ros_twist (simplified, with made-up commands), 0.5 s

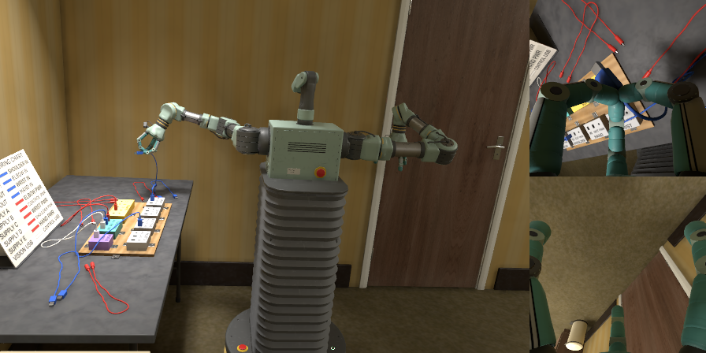R 232 -475 273, 0 0 -100, 100 0 0, 142, tips 0 -82 147, 71 41 147, -71 41 147. L 390 697 231, -21 51 -84, 96 -7 -28, 1, tips 0 10 133, 6 -3 130, -7 -6 133. Base. Camera -1632 321 719, 96 -10 -27, -8 -99 7

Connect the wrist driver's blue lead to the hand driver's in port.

right_twist: {linear: {x: 0.000, y: -0.002, z: -0.001}, angular: {x: 0.00, y: 0.00, z: 0.00}}
right_gripper: {position: 0.142}
right_thumb: {thumb_x: 0.000, thumb_y: 0.000, thumb_z: 0.000}
right_index: {index_x: 0.000, index_y: 0.000, index_z: 0.000}
right_middle: {middle_x: 0.000, middle_y: 0.000, middle_z: 0.000}
left_twist: {linear: {x: 0.000, y: -0.002, z: 0.001}, angular: {x: 0.00, y: 0.00, z: 0.00}}
left_gripper: {position: 0.000}
left_thumb: {thumb_x: 0.000, thumb_y: 0.000, thumb_z: 0.000}
left_index: {index_x: 0.000, index_y: 0.000, index_z: 0.000}
left_middle: {middle_x: 0.000, middle_y: 0.000, middle_z: 0.000}
cmd_vel: {linear: {x: 0.000, y: -0.131}, angular: {z: -0.001}}
